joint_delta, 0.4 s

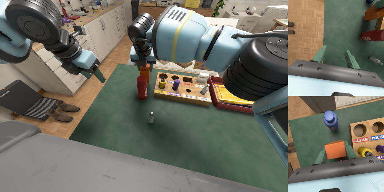R joints 129 -9 -98 57 -94 79 -115, 614 99 107, 34 1 -94, 4 -100 1, 50. L joints 139 64 -93 127 95 -89 55, 445 269 159, 26 -4 -97, -14 -99 0, 60. Torso joints 382. Base. Head 12 52. Camera 197 16 418, 60 13 -79, 21 -98 0

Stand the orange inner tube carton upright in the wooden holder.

R529527520499518525467496 L500500500500500500500500 B500500500
